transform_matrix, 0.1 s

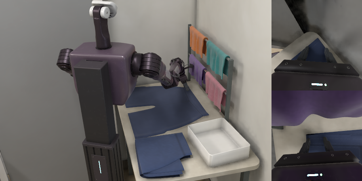R 693 -305 20, 16 -30 -94, -89 -46 0, 45. L 611 120 20, 16 50 -85, 95 -30 0, 55. Base. Camera -1279 -616 1081, 83 29 -47, 30 -95 -7
right matrix: 0.428 -0.890 0.156 0.693 -0.837 -0.456 -0.304 -0.305 0.341 -0.001 -0.940 0.020; gripper: 0.045
left matrix: 0.257 0.953 0.162 0.611 0.810 -0.304 0.501 0.120 0.527 0.003 -0.850 0.020; gripper: 0.055
base: 0.000 0.000 0.000

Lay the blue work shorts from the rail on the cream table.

right matrix: 0.429 -0.890 0.156 0.693 -0.837 -0.457 -0.302 -0.305 0.340 -0.001 -0.940 0.018
left matrix: 0.257 0.953 0.162 0.612 0.810 -0.304 0.501 0.119 0.526 0.002 -0.850 0.018
